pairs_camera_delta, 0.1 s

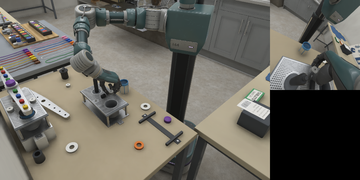R -115 5 942, 1 79 61, 90 -28 34, 18, tips 15 31 124, 23 63 124, 6 65 125, -10 40 64, -21 40 58. Base. Camera 1458, -1 -80 -60

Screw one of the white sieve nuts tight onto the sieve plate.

position x=+0 y=+0 z=-1 rotation rx=+0.0 ry=+22.2 rz=+17.0 grip=-16 thumb thumb_x=+2 thumb_y=+10 thumb_z=-3 index index_x=-1 index_y=-5 index_z=-1 middle middle_x=+0 middle_y=-8 middle_z=-3 ring ring_x=+0 ring_y=+0 ring_z=-3 little little_x=+1 little_y=+1 little_z=-2 | base forward=+0 left=+0 turn_left=+0.0
